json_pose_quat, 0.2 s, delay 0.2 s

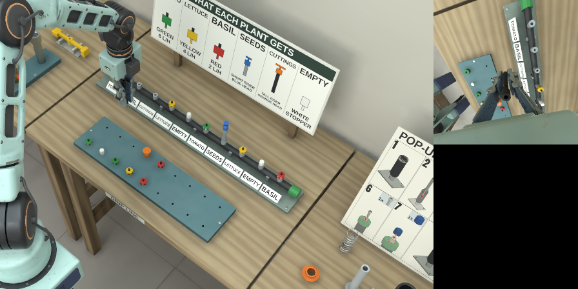R 530 189 101, -1 0 -100, 100 1 -1, 12. Base. Camera -144 -575 1290, 49 33 -81, 62 -78 6
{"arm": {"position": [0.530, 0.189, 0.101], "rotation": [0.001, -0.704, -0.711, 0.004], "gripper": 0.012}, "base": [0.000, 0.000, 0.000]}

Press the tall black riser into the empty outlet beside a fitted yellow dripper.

{"arm": {"position": [0.599, 0.169, 0.120], "gripper": 0.000}}
